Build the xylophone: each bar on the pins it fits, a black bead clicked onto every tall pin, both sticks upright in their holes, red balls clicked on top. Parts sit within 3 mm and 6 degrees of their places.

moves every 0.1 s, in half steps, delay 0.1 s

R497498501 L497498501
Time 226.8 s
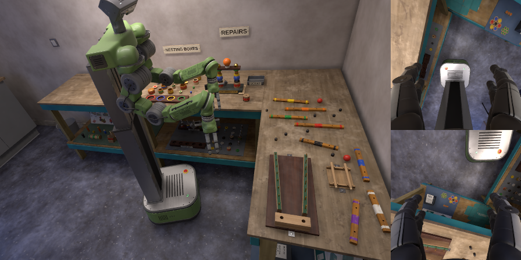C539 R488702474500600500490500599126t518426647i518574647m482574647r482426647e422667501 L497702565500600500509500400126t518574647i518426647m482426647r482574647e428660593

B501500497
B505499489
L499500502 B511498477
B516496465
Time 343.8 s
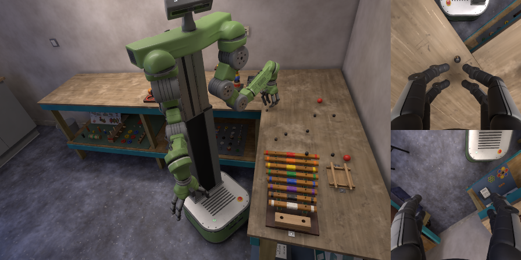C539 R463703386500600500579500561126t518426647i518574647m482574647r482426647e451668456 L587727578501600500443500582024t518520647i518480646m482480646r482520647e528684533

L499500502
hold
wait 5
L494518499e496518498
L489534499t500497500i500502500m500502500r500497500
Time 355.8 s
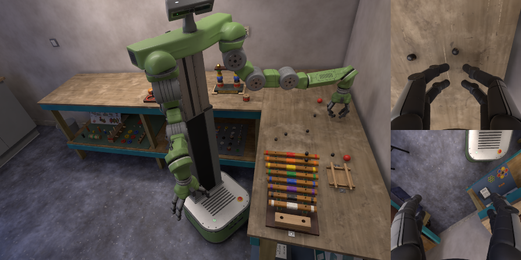C539 R463703386500600500579500561126t518426647i518574647m482574647r482426647e451668456 L672727532499600499592501462024t518520647i518480646m482480647r482519647e594657532

L504500518501506498500
L501498507
hold
hold
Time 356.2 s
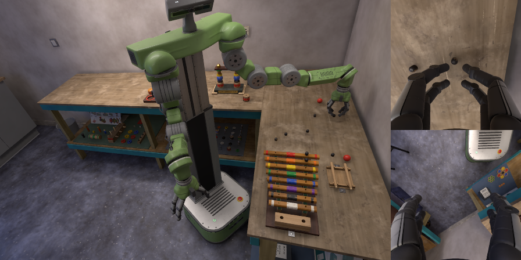C539 R463703386500600500579500561126t518426647i518574647m482574647r482426647e451668456 L673727536499600500591500458024t518520647i518480646m482480647r482519647e597655534

hold
hold
hold
L494496499
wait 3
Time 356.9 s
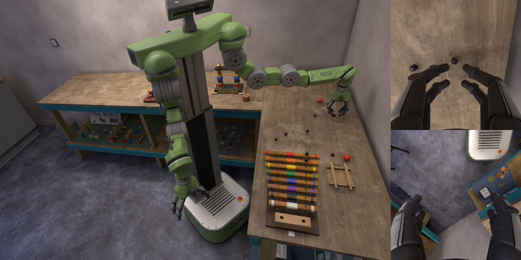C539 R463703386500600500579500561126t518426647i518574647m482574647r482426647e451668456 L673727536500600500591500458024t518520647i518480646m482480647r482519647e596655534

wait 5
L496516503
L494534506t500497500i500502500m500503500r500497500
L494538506t500494500i500507500m500505500r500495500
L496530503i500509500m500505500r500495500
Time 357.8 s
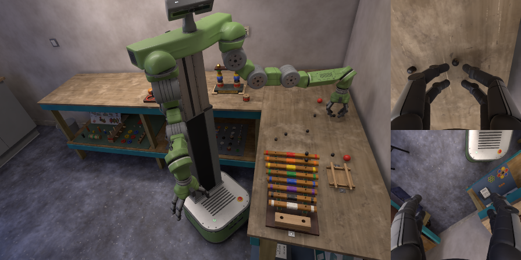C539 R463703386500600500579500561126t518426647i518574647m482574647r482426647e451668456 L673731536499600500591501458023t518519647i518480646m482481647r482519647e597656534

L497518501501502498500t500495500i500504500m500505500r500495500
Lt500498500m500505500r500495500
Lt500497498i500504498m500504498r500496498
Lt500495498i500509497m500506497r500494497
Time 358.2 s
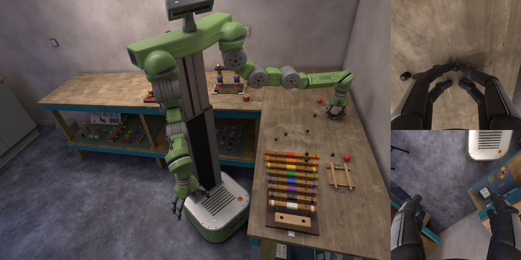C539 R463703386500600500579500561126t518426647i518574647m482574647r482426647e451668456 L673735537500600500590500457013t518514647i518485647m482487647r482513647e597658534

Li500508497
Lt500494499i500509498m500504499r500496499
Lt500494498
Li500509497
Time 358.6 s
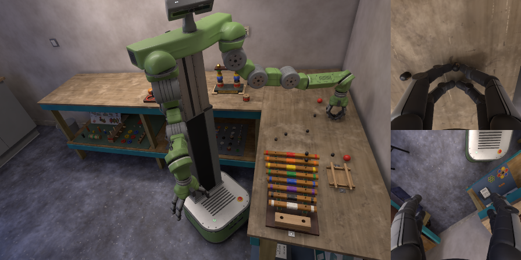C539 R463703386500600500579500561126t518426647i518574647m482574647r482426647e451668456 L673735536500600500590500457011t518513647i518486646m482492644r482507644e597658534

L496496500i500508497
L493472496
L489444487
L470434463500508500500
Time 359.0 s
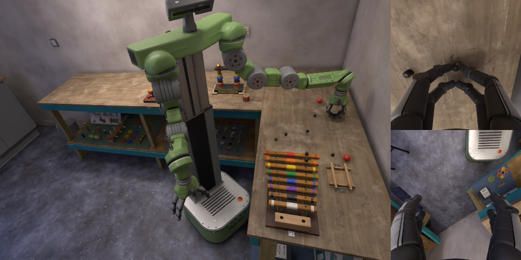C539 R463703386500600500579500561126t518426647i518574647m482574647r482426647e451668456 L672732536500600500590500457011t518513647i518486647m482493644r482507644e596658534

L447442438500516500500
L431458420500520500500
L427474411499522502500
L427486411499524502500
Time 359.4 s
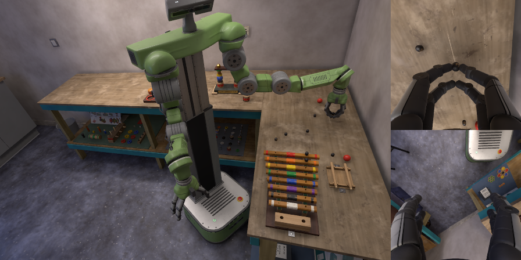C539 R463703386500600500579500561126t518426647i518574647m482574647r482426647e451668456 L661721522501600500585499447011t518513647i518486647m482493644r482507644e585661529

L429490412499524502500
L427490411499522502500
L427488411499522502500
L427488411501522503500
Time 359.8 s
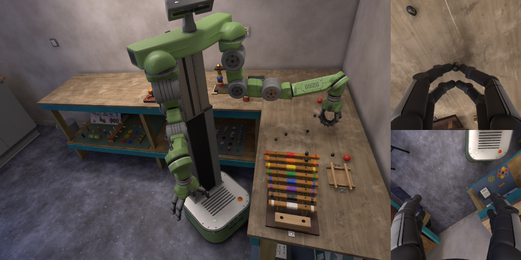C539 R463703386500600500579500561126t518426647i518574647m482574647r482426647e451668456 L646719503501600500575499434011t518513647i518486647m482493644r482507644e572665522

L426488409499522502500
L426490409499522502500
L427490411499522502500
L428490414499522502500
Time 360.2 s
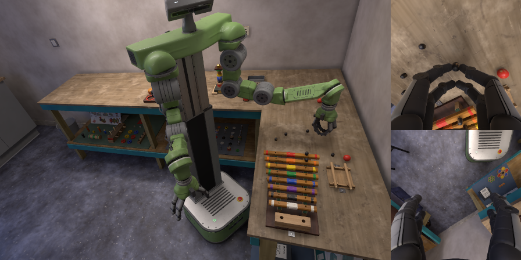C539 R463703386500600500579500561126t518426647i518574647m482574647r482426647e451668456 L630717484501600500563500422011t518513647i518486647m482493644r482507644e562667517

L428488414499522502500
L429488412499522502500
L429488412499522502500
L429490412499522502500
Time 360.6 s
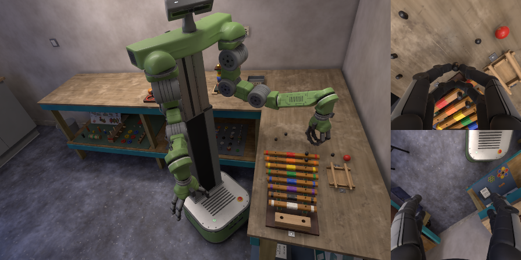C539 R463703386500600500579500561126t518426647i518574647m482574647r482426647e451668456 L615714465500600500549500413011t518513647i518486647m482493644r482507644e555666512

L429488412499522502500
L430488415498522499500
L431488416498522499500
L437490426499520502500
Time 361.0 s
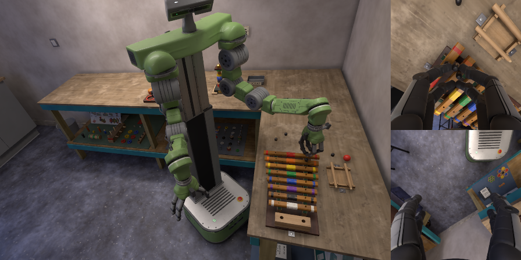C539 R463703386500600500579500561126t518426647i518574647m482574647r482426647e451668456 L600712446501600500534500406011t518513647i518486647m482493644r482507644e551665505

L451492440499516502500
L467494460497510501500
L480496478
hold
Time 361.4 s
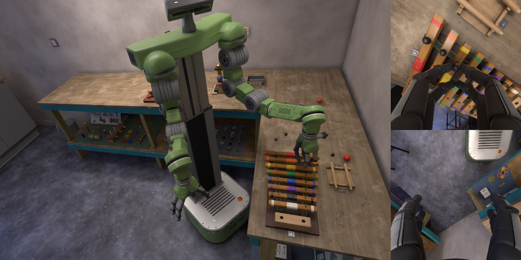C539 R463703386500600500579500561126t518426647i518574647m482574647r482426647e451668456 L590711434500600500525500403011t518513647i518486647m482493644r482507644e549664498

hold
L501498503500502500500
hold
hold
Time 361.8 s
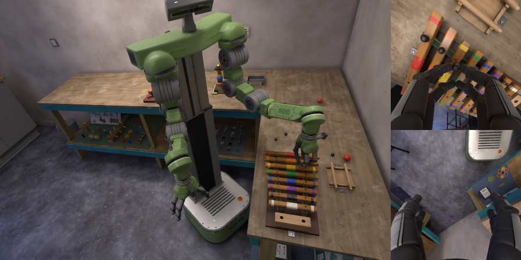C539 R463703386500600500579500561126t518426647i518574647m482574647r482426647e451668456 L590711434500600500524500403011t518513647i518486647m482493644r482507644e549664497

hold
hold
L500500504
hold
Lt500495498i500509496
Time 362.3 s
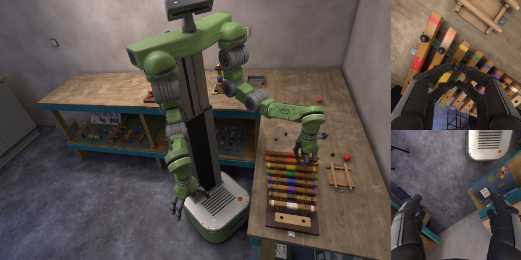C539 R463703386500600500579500561126t518426647i518574647m482574647r482426647e451668456 L590711434500600500524500403011t518513647i518486647m482493644r482507644e549664497

L501498503
hold
hold
hold
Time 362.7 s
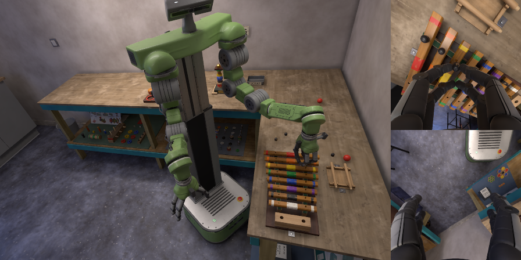C539 R463703386500600500579500561126t518426647i518574647m482574647r482426647e451668456 L590711434500600500524500403011t518513647i518486646m482493644r482507644e549664497

hold
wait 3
L499512502
L502526501
L501530503
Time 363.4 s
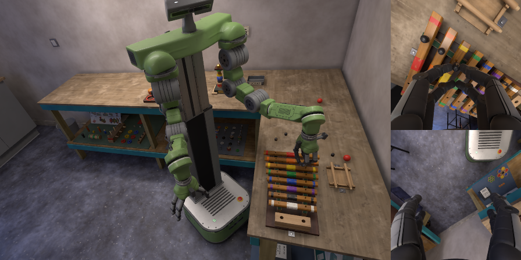C539 R463703386500600500579500561126t518426647i518574647m482574647r482426647e451668456 L590712434500600500524500403011t518513647i518486646m482493644r482507644e549664498

L499526502
L499522502
L499516502
L499508502
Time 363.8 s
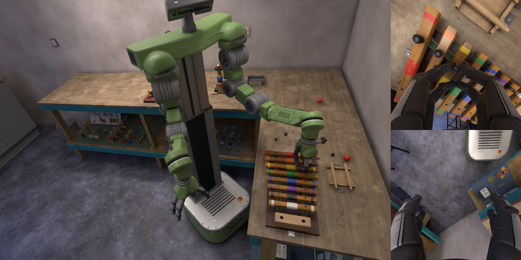C539 R463703386500600500579500561126t518426647i518574647m482574647r482426647e451668456 L590718434500600500524500403011t518513647i518486646m482493644r482507644e549668498

hold
hold
L501502503t500496499i500506498
L501504503t500499500i500502500m500501500r500499500
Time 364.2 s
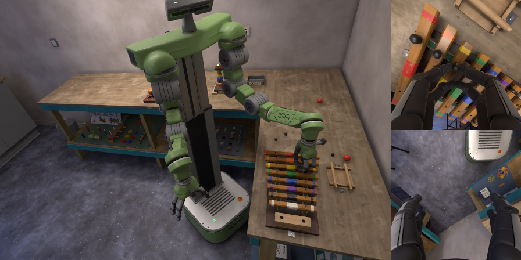C539 R463703386500600500579500561126t518426647i518574647m482574647r482426647e451668456 L590719434500600500524500403011t518513647i518486646m482493644r482507644e549668498

Lt500501500i500499500m500499500r500501500
Lt500501500i500499500m500498500r500502500
Lt500502500i500498500m500498500r500502500
Lt500502500i500498500m500497500r500503500
